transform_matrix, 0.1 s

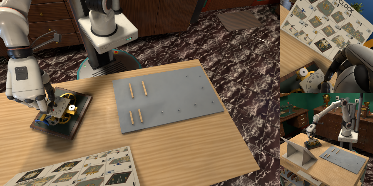R 484 -424 108, 7 -2 -100, 91 -40 7, 0, tips 25 52 155, 26 79 158, 9 64 89, -15 61 79, -31 59 72. Base. Camera 870 -300 661, -38 30 -87, 55 83 5
matrix: 0.398 0.915 0.071 0.484 0.918 -0.397 -0.024 -0.424 0.006 0.074 -0.997 0.108; gripper: 0.000; thumb: 0.025 0.052 0.155; index: 0.026 0.079 0.158; middle: 0.009 0.064 0.089; ring: -0.015 0.061 0.079; little: -0.031 0.059 0.072
base: 0.000 0.000 0.000

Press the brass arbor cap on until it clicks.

matrix: 0.398 0.915 0.071 0.485 0.917 -0.398 -0.023 -0.424 0.007 0.074 -0.997 0.107; thumb: 0.027 0.059 0.151; index: 0.027 0.073 0.154; middle: 0.009 0.063 0.090; ring: -0.015 0.062 0.079; little: -0.030 0.059 0.072
